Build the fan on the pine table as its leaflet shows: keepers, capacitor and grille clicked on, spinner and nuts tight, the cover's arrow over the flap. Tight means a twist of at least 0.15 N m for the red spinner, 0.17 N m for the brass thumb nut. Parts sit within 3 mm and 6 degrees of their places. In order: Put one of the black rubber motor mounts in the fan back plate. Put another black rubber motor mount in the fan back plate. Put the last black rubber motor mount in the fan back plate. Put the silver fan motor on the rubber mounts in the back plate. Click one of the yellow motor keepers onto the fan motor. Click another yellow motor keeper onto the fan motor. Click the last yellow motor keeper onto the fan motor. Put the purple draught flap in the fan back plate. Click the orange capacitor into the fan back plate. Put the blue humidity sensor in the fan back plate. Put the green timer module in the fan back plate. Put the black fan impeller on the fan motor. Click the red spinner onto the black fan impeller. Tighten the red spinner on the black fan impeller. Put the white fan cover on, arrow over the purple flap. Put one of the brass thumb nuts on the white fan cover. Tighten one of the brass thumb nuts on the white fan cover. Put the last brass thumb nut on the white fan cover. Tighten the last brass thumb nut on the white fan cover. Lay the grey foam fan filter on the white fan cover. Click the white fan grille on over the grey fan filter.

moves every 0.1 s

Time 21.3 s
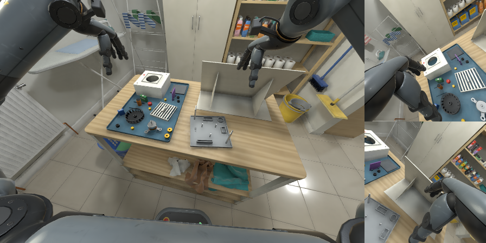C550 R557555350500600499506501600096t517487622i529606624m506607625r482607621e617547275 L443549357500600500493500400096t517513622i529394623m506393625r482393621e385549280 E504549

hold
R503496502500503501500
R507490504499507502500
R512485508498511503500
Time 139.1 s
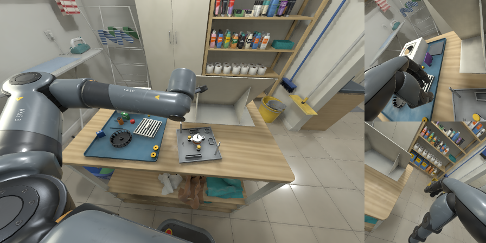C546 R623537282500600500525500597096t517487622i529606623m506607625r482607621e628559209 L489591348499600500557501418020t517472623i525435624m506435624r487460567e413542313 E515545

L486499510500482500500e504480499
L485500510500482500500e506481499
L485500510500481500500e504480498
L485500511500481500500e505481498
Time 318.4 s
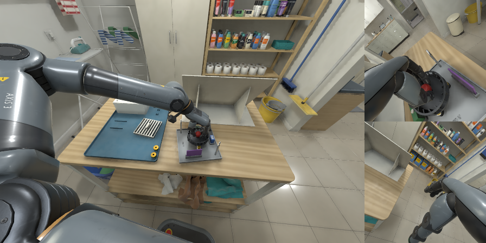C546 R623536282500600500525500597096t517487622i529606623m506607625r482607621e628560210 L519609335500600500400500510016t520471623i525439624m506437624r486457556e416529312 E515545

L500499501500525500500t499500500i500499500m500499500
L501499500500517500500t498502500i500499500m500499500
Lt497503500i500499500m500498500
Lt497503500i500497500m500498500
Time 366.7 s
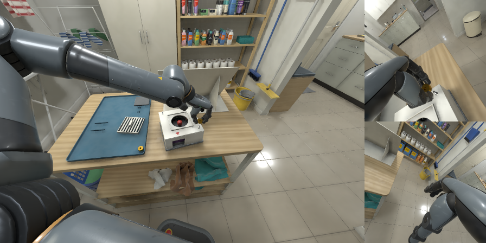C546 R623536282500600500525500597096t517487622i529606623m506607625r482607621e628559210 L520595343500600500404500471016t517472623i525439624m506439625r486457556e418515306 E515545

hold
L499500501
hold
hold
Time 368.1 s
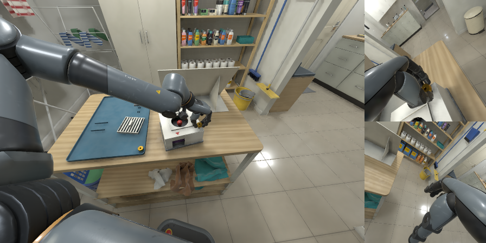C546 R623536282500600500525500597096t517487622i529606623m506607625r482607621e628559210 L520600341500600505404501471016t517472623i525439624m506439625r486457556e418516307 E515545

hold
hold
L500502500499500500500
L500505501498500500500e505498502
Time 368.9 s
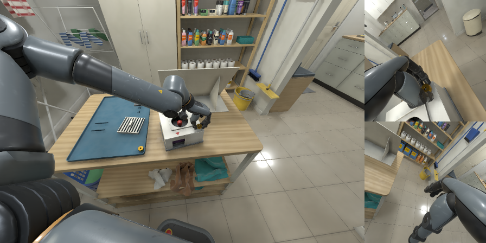C546 R623537282500600500525500597096t517487622i529606623m506607625r482607621e628560210 L520602341500600501404500471016t517472623i525440624m506439624r486457556e419516308 E515545

Lt500481494i500507498m500511494
Lt501479494m500512494
L500501500500501500500t501480494
L500501500500507500500t501482494m500511495
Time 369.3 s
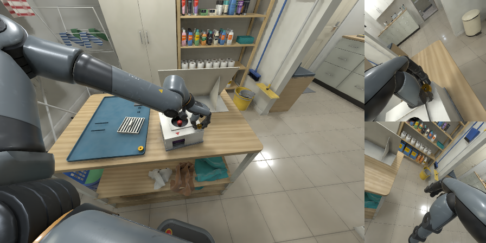C546 R623537282500600500525500597096t517487622i529606623m506607625r482607621e628560210 L520602341500600500404500473015t517472623i525440624m506440624r486457556e419516308 E515545

L499500501500514501500t501483495i500506498
L499500501500523501500i500505499m500510496e495523509
L499501500500530500500t500484496e492540514
L499500500500531499500t499484496e496543514
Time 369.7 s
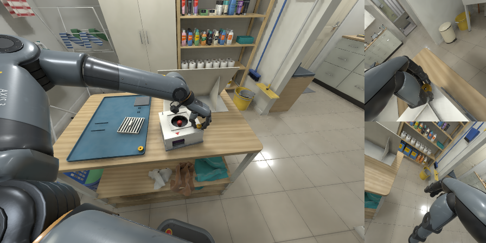C546 R623537282500600500525500597096t517487622i529606623m506607625r482607621e628560210 L520602341500600501400500503016t518472623i525439625m506439624r486457556e418525312 E515545

L499500500500528500500t499485496
L499500500500522500500t499487496i500505498m500509496
L500500500499512500500t499488497
Lt499489497i500503499m500508496
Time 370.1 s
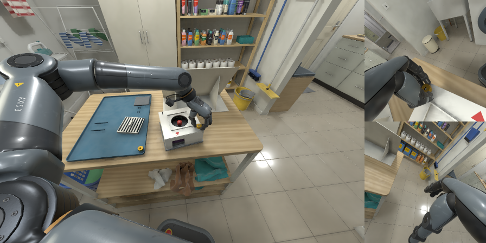C546 R623536282500600500525500597096t517487622i529606623m506607625r482607621e628559210 L520602341500600500406500534016t517472624i525440624m506439624r486457556e419534315 E515545

R499500500 Lt499491498i500502500m500507497
Lm500506498
Lt499494499i500502500m500505499
L500501500500499500500t500498499i500501499m500502499
L500501500500497500500t500501500i500500499m500500499
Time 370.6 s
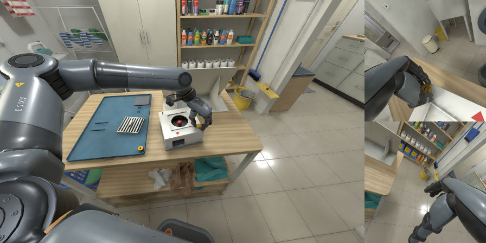C546 R623536282500600500525500597096t517487622i529606623m506607625r482607621e628559210 L520602341500600500406500533017t517473624i525439625m506439625r486457556e420534315 E515545

L500500501500492500500t500501500i500498500m500499500
L500498501500486500500t500501500i500497500m500498500
L500499501501477501500t500502500i500497500m500497500
L500500500501469501500t500505500i501493500m500493500r500501502e493474488
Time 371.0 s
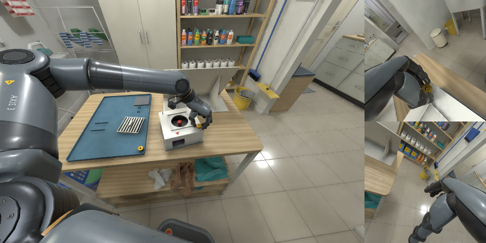C546 R623536282500600500525500597096t517487622i529606623m506607625r482607621e628559210 L520602341499600500401499512022t517475624i525436625m506437624r486457556e417530313 E515545

L500499500500466500500t500503500i501493500r500502506
L500499499500467499500t500501500i500495500r500503506
L500500499500469499500t500499500i500499500r500502507e493500496
L500501500500467499500r500501505e490521502
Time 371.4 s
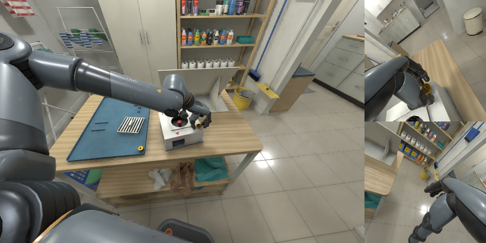C546 R623537282500600500525500597096t517487622i529606623m506607625r482607621e628560210 L520602341499600500407499464031t517477624i526430625m506431624r487460563e415524309 E515545

L499501501500459500500e495528507
L499500501500453500500r500500502
L501499501501452500500
L502500500501452500500e530503517
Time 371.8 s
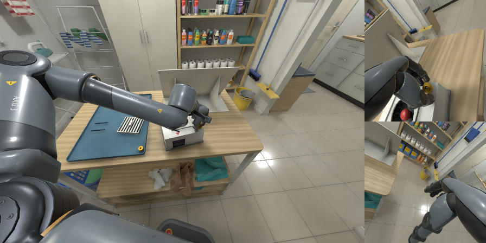C546 R623536282500600500525500597096t517487622i529606623m506607625r482607621e628559210 L520602342500600499449499414030t517477624i526430625m506430624r487460566e418532314 E515545

L501500500500452500500
L500500501500453500500e542499515
L499501500500453501500e545494512
L500500499500452502500t500495500i500504500m500504500e548493509
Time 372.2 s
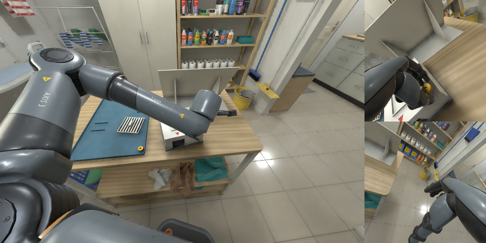C546 R623537282500600500525500597096t517487622i529606623m506607625r482607621e628560210 L520602342501600500518500402030t517477624i526430625m506430624r487460566e434532320 E515545

L500500499499452502500i500505500m500505500
L500501499499457501500t500495500e540494502
L500502499499467501500t500500499i500505500m500505500e532483497
L499501499500479501500t500494498i500502499m500502499e524482495
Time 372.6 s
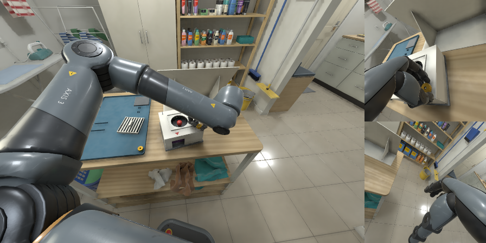C546 R623537282500600500525500597096t517487622i529606623m506607625r482607621e628560210 L520602342501600500572500431021t517473624i525435625m506436624r487460566e450528321 E515545

Lt502484495i500506498m500505497r500499498
Lt503473491i499511496m500509495r500500497
Lt503471489i499513495m500511495
Li499514495m500511495r500500497
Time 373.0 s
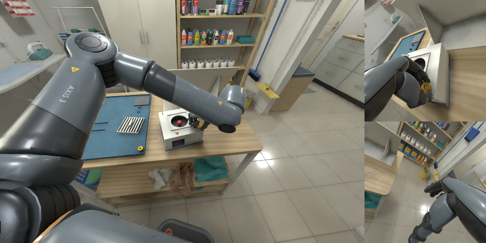C546 R623537282500600500525500597096t517487622i529606623m506607625r482607621e628560210 L520603342500600501578500437016t516470623i525436624m506438623r487460564e453526320 E515545

Lt504472489r500500497
Lm500511496
R499500501 L499499501500503500500r500500497
L499499502500508500500t505473490m500510496
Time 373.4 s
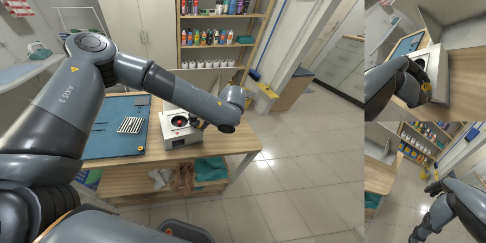C546 R623537283500600500525500597096t517487622i529606623m506607625r482607621e628560210 L520603342500600501575501434016t516470623i525437624m506438623r487460560e453526320 E515545

L499499503500518500500t505475491i499513496r500499497
L499499503500532500500t505476491i499512496m500509496
R500499500 L500500503500543500500t504477492i499511497m500508497r500499498e465494496
L500500502500548499500t504478493m500507497
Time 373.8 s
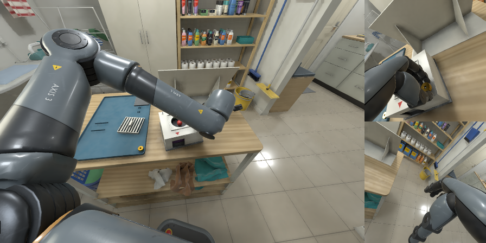C546 R623537283500600500525500597096t517487622i529606623m506607625r482607621e628560210 L520603342500600500534500406016t517470623i525437624m506439623r487459558e444525320 E515545

L500499502501549499500i499510497r500499499e456496490
L500499501501549500500t503480494m500506498r500499499
R500501501 L501499501501548500500i499509497m500505498r500499499
L501499500500548499500t502481494
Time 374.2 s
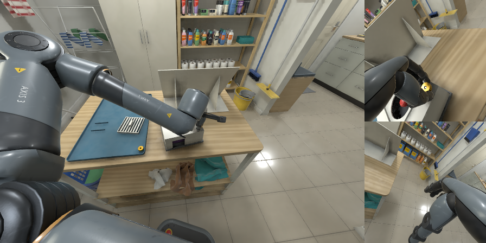C546 R623537282500600500525500597096t517487622i529606623m506607625r482607621e628560210 L520603342499600500463500407016t517470623i525437624m506439623r486457556e426525315 E515545

L500499500500548499500e468500485
L501500500500548500500m500505498
L501500499500545500500t501480493i499511496m500506497e491488490
L501499499500538499500t502479493
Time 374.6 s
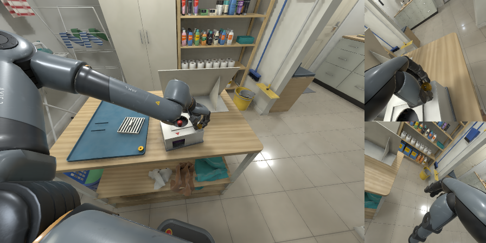C546 R623537282500600500525500597096t517487622i529606623m506607625r482607621e628560210 L520603341499600500413499451016t517470623i525436624m506438624r486457556e417523309 E515545

L501499499500532499500t502479493i499512496m500507497e506486496
L501499499501530499500t503477492i499512496m500508497e505497501
L501499499501530500500t503476491i499513496e499519508
L501499499500532500500e496536513
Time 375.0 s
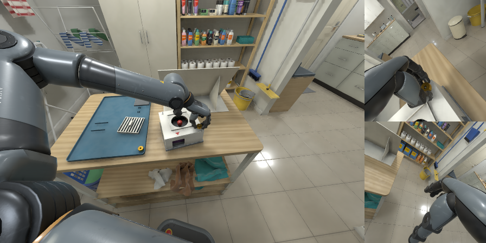C546 R623537282500600500525500597096t517487622i529606623m506607625r482607621e628560210 L520603342499600501400499495016t517470623i525436624m506438624r486457556e417523310 E515545

L501499499499533500500t502482494i499509497m500506497e499541514
L500499498499529500500t501494498i500503499m500502499
L501498498500521500500t500501500i500499500m500499500
L501497498500506500500t500501500i500499500m500499500
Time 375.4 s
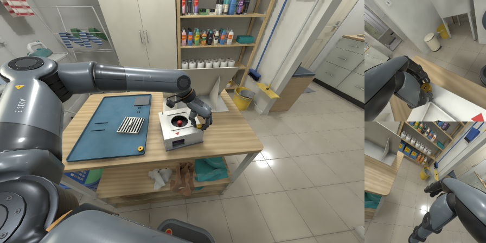C546 R623537282500600500525500597096t517487622i529606623m506607625r482607621e628560209 L520603341500600500405500530020t517473623i525436624m506438624r486457556e418535315 E515545

L500497498500490500500t500501500i500498500m500498500
L499498500500476501500t500500499i500497500m500497500
L500499500500468501500t500502500i500497500m500496500e492477489
L500500500500465500500t500502500
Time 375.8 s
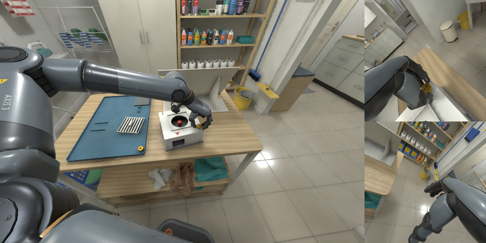C546 R623537282500600500525500597096t517487622i529606623m506607625r482607621e628560210 L520602341499600500400499500023t517474623i525433624m506435624r486457556e416530312 E515545

L499500500500466499500m500497500r500501503
L499500500500467499500i500499500r500502506e492503496
L499500501500465500500t500501500i500498500m500498501r500502508
L500501501500459500500
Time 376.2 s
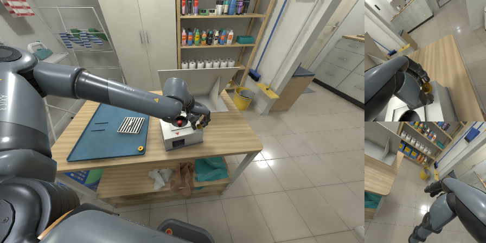C546 R623537282500600500525500597096t517487622i529606623m506607625r482607621e628560210 L519602341499600499413499450027t517475623i525431624m506432624r487459562e413529310 E515545

L501500501501455500500r500500504
L501500500501453500500m500499500r500500503
L501500500500453500500
L501500501500453500500e537500516
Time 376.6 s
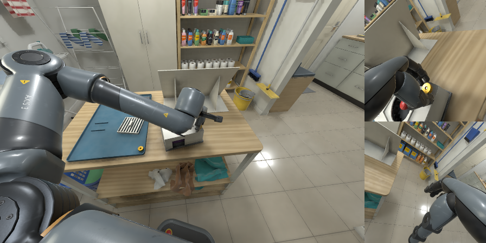C546 R623537282500600500525500597096t517487622i529606623m506607625r482607621e628560210 L520602342500600499473500404029t517476623i526430624m506430624r487460566e421532315 E515545

L500500501500452500500
L500500501500452501500e545499513
L500501500499452501500t500496500i500503500m500504500
L500501500499452501500i500504500m500505500
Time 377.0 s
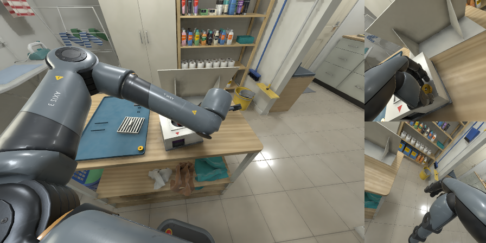C546 R623536282500600500525500597096t517487622i529606623m506607625r482607621e628559210 L520602342502600500544499410027t516475623i525432624m506432624r487460567e438532321 E515545

L499502500499456502500t500496500e540495503
L499502499499467502500t501501500i500504500m500505500e533481497
L499501499500479501500t501501500i500504500e522483496
L499500500500490501500
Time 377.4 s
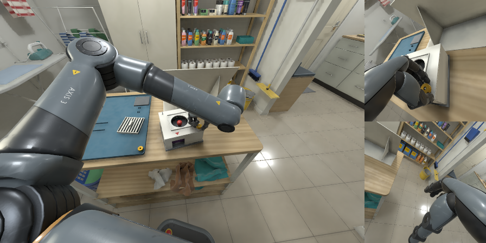C546 R623537282500600500525500597096t517487622i529606623m506607625r482607621e628560210 L520602343500600501578500437022t517475623i525436624m506437625r487460567e452528321 E515545

L499500500t501491498i500502499m500503498r500500499
L500501499499500500500t502480495i500506498m500508497r500500497
Lt502477493i499507497m500508496
L500500500500502500500t501478493i499508497m500510496r500500497
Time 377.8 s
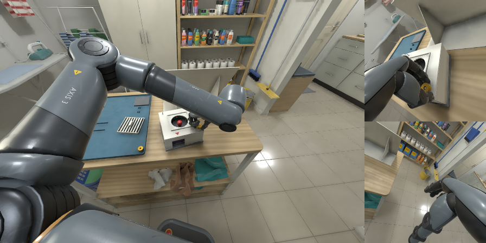C546 R623537282500600500525500597096t517487622i529606623m506607625r482607621e628560210 L520603342500600500578500437016t518471623i525438623m506438624r487460564e453528321 E515545

L499500501500509500500i499509497m500511495r500500497
L499500501500520500500t501479493r500500497e487494498
L499500501500533500500t502477492i499510497m500512495r500500497
L499499500500543499500t503474491i499510497m500513495r500500497
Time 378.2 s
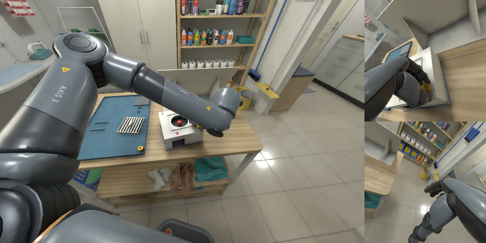C546 R623537282500600500525500597096t517487622i529606623m506607625r482607621e628560210 L520603342500600500550500413016t517471623i525439623m506438624r487460560e447526321 E515545

L499499500501547499500t503473490i499511497e459495493
L499500500501548500500t503474490r500499497
L499500500501548500500t503476491i499509497m500511495
L499500500500548500500t502479493i499508497m500510495e457501486
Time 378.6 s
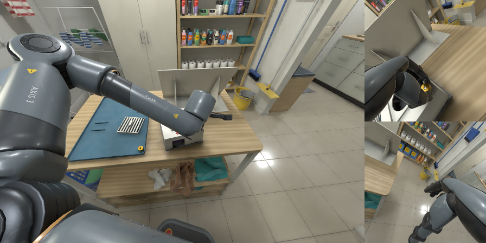C546 R623537282500600500525500597096t517487622i529606623m506607625r482607621e628560210 L520603342499600500480500402015t517470623i525439624m506439624r487459557e429526317 E515545

L499500500500549500500t502481494i499507497m500509496r500499499
L499500500500548499500t501483495r500498499
L499499500500547499500i500506498m500508497e477495486
L500499500500544499500i499507498
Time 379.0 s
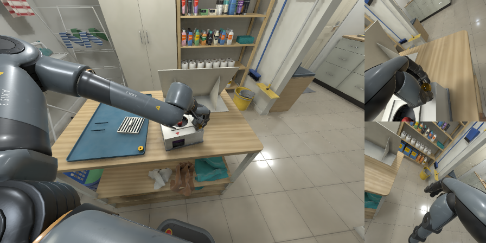C546 R623537282500600500525500597096t517487622i529606623m506607625r482607621e628560210 L520603341499600500421499439016t517470623i525438624m506438624r486457556e417525311 E515545

L500500499500538499500t501482495i499508498m500510496e500484493
L500499500500533500500
L500499500500530500500t501481494
L500500500500531500500e500517508
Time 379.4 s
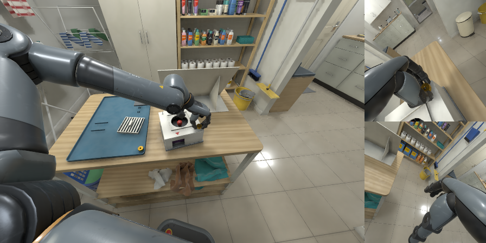C546 R623537282500600500525500597096t517487622i529606623m506607625r482607621e628560210 L520603342499600500401499484016t517471623i525438624m506438624r486457556e418520309 E515545

L500500500500532500500t501482494m500509496e496537513
L499499500500532500500t501488496i500505498m500506497
L500499500500528499500t500496499i500501499m500502499
L500499499499521500500t500501500i500500499m500500499
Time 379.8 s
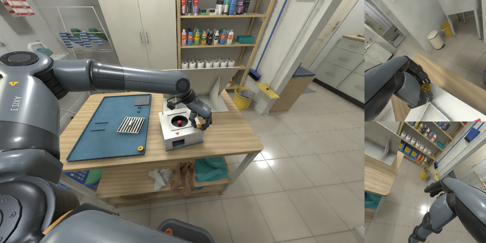C546 R623537282500600500525500597096t517487622i529606623m506607625r482607621e628560209 L520603341500600500404500527018t517472623i525438624m506438624r486457556e418533314 E515545

L500497499500505500500t500501500i500499500m500499500
L500497500500488500500t500501500i500498500m500498500
L500498501500475501500t500501500i500497501m500497501
L500499500500468501500t500504500i500495501m500494500r500501502e494476489
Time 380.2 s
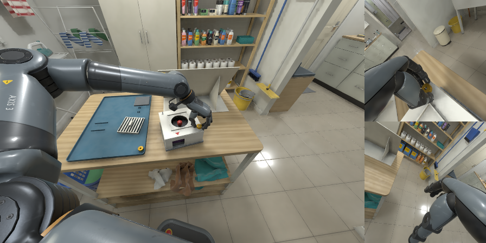C546 R623537282500600500525500597096t517487622i529606623m506607625r482607621e628560210 L520602342499600500400499505022t517474624i525435624m506435625r486457556e417531313 E515545

L500500500500466500500i500495501r500501505
L500500500500467499500t500502500r500501505
L500500499500468499500i500498500r500501505e492502496
L500500500500466500500i500499500r500501505
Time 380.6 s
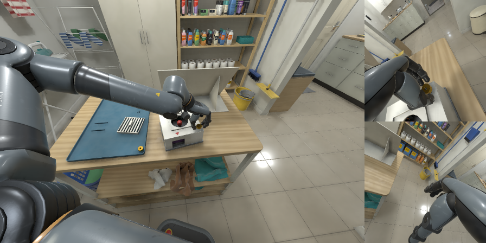C546 R623537282500600500525500597096t517487622i529606623m506607625r482607621e628560210 L520602341499600499410499457029t517477624i526431625m506431624r487458562e414525310 E515545

L499501501500461500500i500499500r500501504
L500500501501457500500r500501504
L501500501501454500500
L501500501500452500500
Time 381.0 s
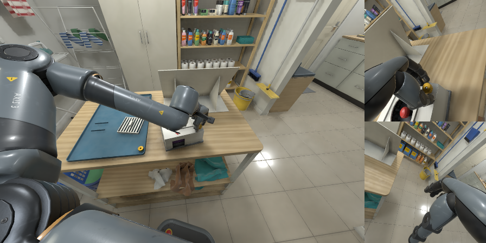C546 R623537282500600500525500597096t517487622i529606623m506607625r482607621e628560210 L520602342500600500455500411030t517476624i526430625m506430624r487460567e418529313 E515545

L501500501500452500500
L500500501500452500500e542499515
L500500500500452501500
L500500500500452501500t500496500i500504500m500503500e545500510
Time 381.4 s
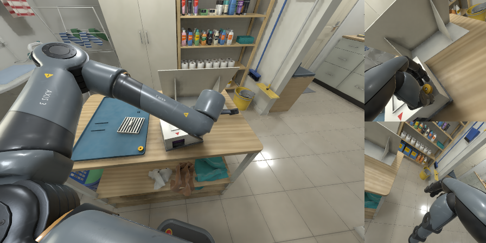C546 R623537282500600500525500597096t517487622i529606623m506607625r482607621e628560210 L520602342501600500526500403029t517476624i526430625m506430624r487460567e434530320 E515545

L500501500499453501500t500495500i500505500m500504500
L500501500499456501500t500495500i500505500m500504500e540501504
L499502499499465502500t500501500i500505500m500504500e532493500
L499502499499477501500m500504501e522488497
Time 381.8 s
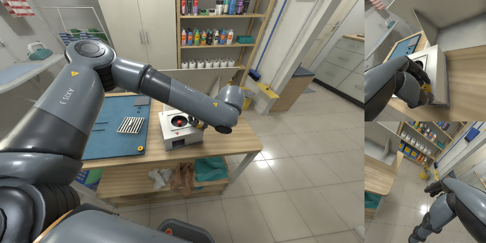C546 R623537282500600500525500597096t517487622i529606623m506607625r482607621e628560210 L520602342500600501575500434022t517474624i525437625m506436624r487460567e450529321 E515545

L499501499499489501500t501494498i500502499m500501499r500500499
Lt502482496i499507498m500506498r500500497
L500500500500500500500t503472491i499511496m500510495
Lt502473491i499513496r500500497
